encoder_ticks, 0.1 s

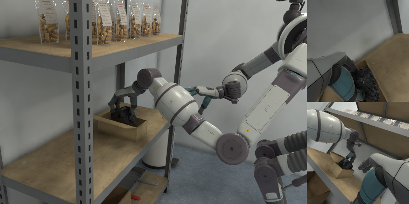R joints 80 39 -90 134 -31 -67 80, 566 83 125, 57 30 -77, 68 36 64, 119, tips 21 -14 152, 30 130 154, 6 130 154. L joints 60 26 -10 102 24 -77 12, 831 292 105, 10 -2 -99, -99 5 -10, 44, tips 22 -26 153, 29 -88 155, 6 -94 154. Torso joints 267. Camera 274 1335 601, 34 -88 -34, -92 -39 7
2955,2495,1028,3570,1699,1291,2957,119,21,-14,152,30,130,154,6,130,154,2731,2346,1934,3211,2316,1170,2187,44,22,-26,153,29,-88,155,6,-94,154,267

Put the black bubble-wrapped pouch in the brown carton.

2955,2495,1028,3570,1699,1292,2958,119,21,-14,152,30,130,154,6,130,155,2726,2341,1928,3189,2313,1183,2183,42,22,-29,153,29,-87,155,6,-93,155,267
